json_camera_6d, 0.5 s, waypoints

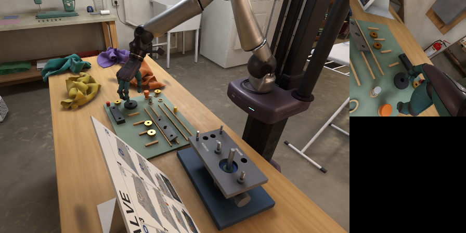R -172 -92 863, -1 81 59, -54 49 -68, 63, tips 15 8 124, 24 85 125, 6 85 125, -10 40 66, -22 39 60. Base. Camera 492, 1 -80 -59
{"arm": {"position": [-0.172, -0.092, 0.863], "rotation": [0.843, 0.328, -0.426, -0.538, 0.494, -0.683], "gripper": 0.063, "thumb": [0.015, 0.008, 0.124], "index": [0.024, 0.085, 0.125], "middle": [0.006, 0.085, 0.125], "ring": [-0.010, 0.040, 0.066], "little": [-0.022, 0.039, 0.060]}, "base": [0.000, 0.000, 0.000]}

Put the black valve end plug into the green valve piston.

{"arm": {"position": [-0.178, -0.087, 0.837], "rotation": [0.942, 0.208, -0.263, -0.335, 0.556, -0.761], "gripper": 0.062, "thumb": [0.015, 0.008, 0.124], "index": [0.024, 0.086, 0.125], "middle": [0.006, 0.086, 0.125], "ring": [-0.010, 0.040, 0.066], "little": [-0.021, 0.039, 0.059]}, "base": [0.000, 0.000, 0.000]}
